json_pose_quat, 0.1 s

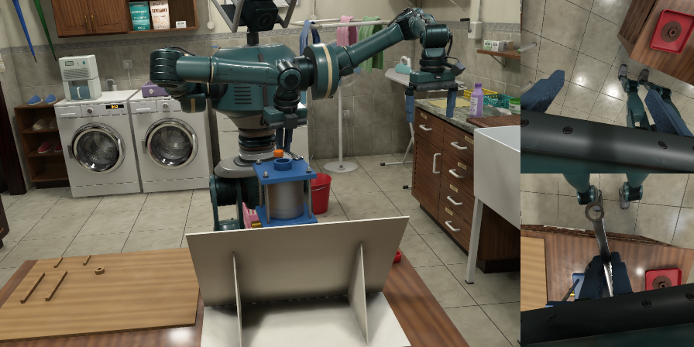R 312 7 1104, -24 -4 -97, -16 99 0, 12. L 395 405 1168, 0 0 -100, 0 -100 0, 110. Base. Camera 1523 -313 1463, -93 19 -33, 22 97 -6
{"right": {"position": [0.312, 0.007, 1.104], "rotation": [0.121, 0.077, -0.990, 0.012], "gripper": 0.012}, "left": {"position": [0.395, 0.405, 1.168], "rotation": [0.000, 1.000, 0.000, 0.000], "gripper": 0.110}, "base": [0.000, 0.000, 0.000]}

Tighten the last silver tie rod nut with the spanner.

{"right": {"position": [0.311, 0.022, 1.105], "rotation": [0.122, -0.003, -0.992, 0.000], "gripper": 0.000}}
